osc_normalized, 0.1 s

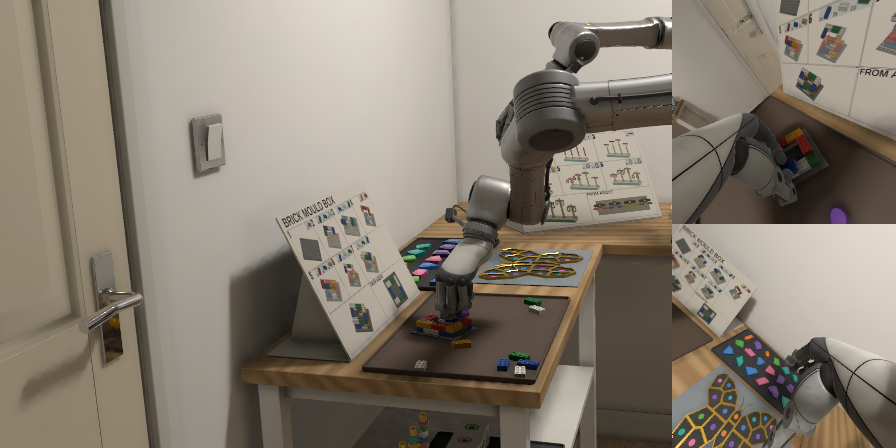R 526 -421 297, 0 0 -100, 100 0 0, 104, tips 9 -10 133, 25 112 135, 7 113 135, -11 113 131. L 656 60 27, 4 -9 -100, -42 -91 6, 2, tips 18 -38 122, 19 -64 123, 7 -48 72, -10 -45 63. Camera 469 1637 528, 24 -95 -19, -97 -23 -6

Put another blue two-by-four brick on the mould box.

[0.000, 0.000, 0.000, 0.000, 0.000, 0.000, -1.00, 0.000, 0.000, 0.000, 0.000, 0.000, 0.000, 0.000, 0.000, 0.000, 0.000, 0.000, 0.000, -0.006, -0.003, 0.003, 0.033, -0.003, 0.001, 0.99, 0.000, 0.000, 0.000, 0.000, 0.000, 0.000, 0.000, 0.000, 0.000, 0.000, 0.000, 0.000]
